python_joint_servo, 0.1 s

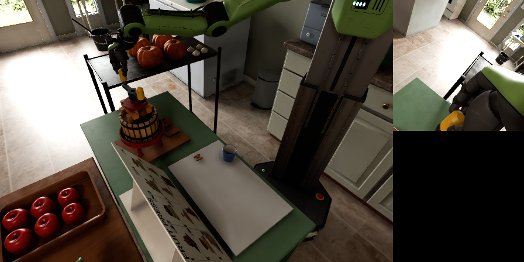R joints 40 48 55 -91 73, 486 -667 351, 4 -1 -100, -22 -98 0, 17, tips 15 29 124, 24 60 125, 6 62 125, -10 43 56. Torso joints 877. Base. Camera 973 2 771, -60 -42 -68, -56 83 -2
arm.servo_j([0.698, 0.831, 0.958, -1.584, 1.272])
arm.gripper.move(0.017)
arm.move_thumb(0.015, 0.029, 0.124)
arm.move_index(0.024, 0.060, 0.125)
arm.move_middle(0.006, 0.062, 0.125)
arm.move_ring(-0.010, 0.043, 0.056)
torso.move(0.877)
base.move(0.000, 0.000, 0.000)

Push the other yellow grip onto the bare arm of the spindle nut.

arm.servo_j([0.693, 0.827, 0.945, -1.567, 1.278])
arm.gripper.move(0.002)
arm.move_thumb(0.017, 0.048, 0.118)
arm.move_index(0.022, 0.050, 0.122)
arm.move_middle(0.005, 0.053, 0.121)
